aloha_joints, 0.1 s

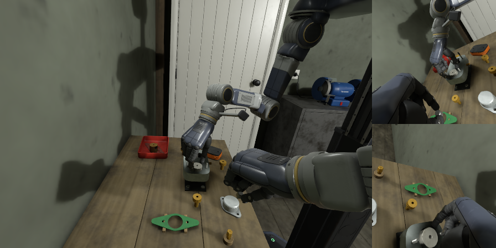R joints -3 17 -29 88 18 -67 -16, 459 36 87, 0 0 -100, 67 74 0, 25, tips 14 19 124, 15 75 125, 6 43 74, -10 40 66, -22 39 60. L joints 35 11 4 102 58 -110 -76, 396 244 173, 15 -27 -95, -48 82 -31, 1, tips 14 -35 124, 16 -58 125, 7 -44 70, -10 -41 62, -22 -40 57. Torso joints 730. Base. Camera 534 518 430, -6 -92 -39, -100 4 6
[0.604, 0.191, 0.071, 1.775, 1.019, -1.913, -1.321, 0.01, 0.014, -0.035, 0.124, 0.016, -0.058, 0.125, 0.007, -0.044, 0.070, -0.010, -0.041, 0.062, -0.022, -0.040, 0.057, -0.052, 0.296, -0.503, 1.541, 0.316, -1.177, -0.285, 0.26, 0.014, 0.019, 0.124, 0.015, 0.075, 0.125, 0.006, 0.043, 0.074, -0.010, 0.040, 0.066, -0.022, 0.039, 0.060, 0.730, 0.000, 0.000, 0.000]

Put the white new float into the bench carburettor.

[0.605, 0.191, 0.071, 1.775, 1.019, -1.913, -1.321, 0.00, 0.015, -0.038, 0.123, 0.016, -0.056, 0.125, 0.007, -0.044, 0.070, -0.010, -0.041, 0.062, -0.021, -0.040, 0.057, -0.054, 0.305, -0.502, 1.570, 0.316, -1.213, -0.272, 0.26, 0.015, 0.019, 0.124, 0.015, 0.075, 0.125, 0.006, 0.043, 0.074, -0.010, 0.040, 0.065, -0.022, 0.039, 0.060, 0.730, 0.000, 0.000, 0.000]
